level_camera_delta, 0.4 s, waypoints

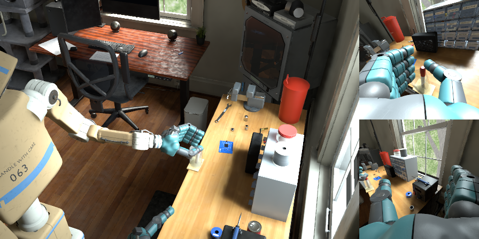R -7 1047 695, 91 7 42, 41 6 -91, 156, tips 0 -96 181, 43 93 184, 14 93 184, -14 93 184, -43 93 184. L 73 1147 1243, 93 28 24, 17 24 -95, 25, tips 0 27 180, 43 -24 184, 14 -24 184, -14 -24 184, -43 -24 184. Camera 1306, 0 63 78, 100 1 0

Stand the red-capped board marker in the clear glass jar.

R499500499500500500500i500500500m500500500r500500500l500500500 L480450509500501501536t500520500i500480500m500480500r500480500l500480500
